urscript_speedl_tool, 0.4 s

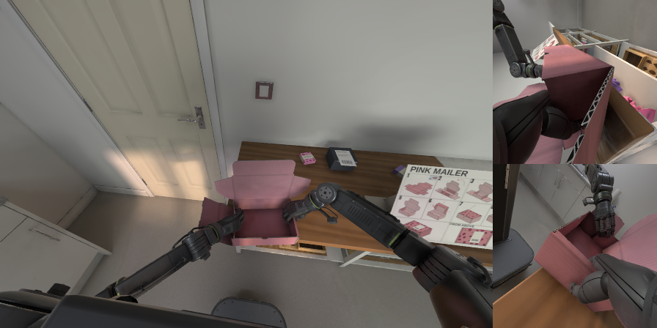R 195 647 294, 6 100 1, -100 6 -4, 3, tips 14 45 100, 18 61 105, 4 61 104, -10 61 101, -22 69 92. L -52 631 303, 0 58 82, -100 6 -4, 0, tips 14 -41 102, 17 -51 102, 6 -51 100, -11 -65 102, -23 -67 92. Base. Head 7 46. Camera 1539, 0 73 69, 100 0 0

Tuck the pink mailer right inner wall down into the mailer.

speedl(in_tool([0.000, 0.001, 0.000, 0.00, 0.00, 0.00]), a=5) # right
rq_move(255) # right
set_thumb([0.000, 0.000, 0.000]) # right
set_index([0.000, 0.000, 0.000]) # right
set_middle([0.000, 0.000, 0.000]) # right
set_ring([0.000, 0.000, 0.000]) # right
set_little([0.000, 0.000, 0.000]) # right
speedl(in_tool([-0.003, -0.001, -0.003, -0.01, 0.09, 0.01]), a=5) # left
rq_move(255) # left
set_thumb([0.000, 0.000, 0.000]) # left
set_index([0.000, 0.000, 0.000]) # left
set_middle([0.000, 0.000, 0.000]) # left
set_ring([0.000, 0.000, 0.000]) # left
set_little([0.000, 0.000, 0.000]) # left
set_base([0.000, 0.000, 0.000])
set_head([0.00, 0.00])
